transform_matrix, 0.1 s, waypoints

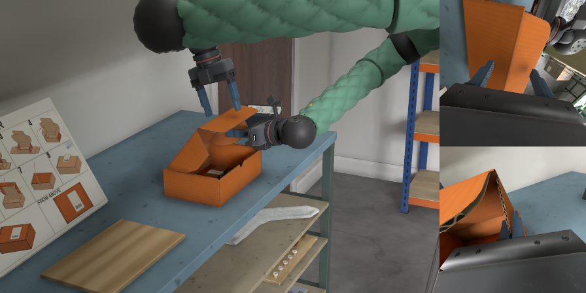R 771 106 112, 97 17 -17, 16 -99 -6, 2. L 725 192 211, -29 -7 -95, -93 -23 30, 77. Base. Camera -384 1430 724, 63 -69 -35, -75 -66 -2
right matrix: 0.177 0.157 0.972 0.771 -0.035 -0.986 0.166 0.106 0.984 -0.063 -0.169 0.112; gripper: 0.002
left matrix: 0.246 -0.925 -0.289 0.725 -0.969 -0.235 -0.074 0.192 0.000 0.298 -0.954 0.211; gripper: 0.077
base: 0.000 0.000 0.000

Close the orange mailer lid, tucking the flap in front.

right matrix: 0.183 0.154 0.971 0.771 -0.035 -0.986 0.163 0.105 0.982 -0.064 -0.175 0.111; gripper: 0.000
left matrix: 0.227 -0.904 -0.362 0.726 -0.974 -0.211 -0.084 0.189 0.000 0.372 -0.928 0.193
base: 0.000 0.000 -0.001
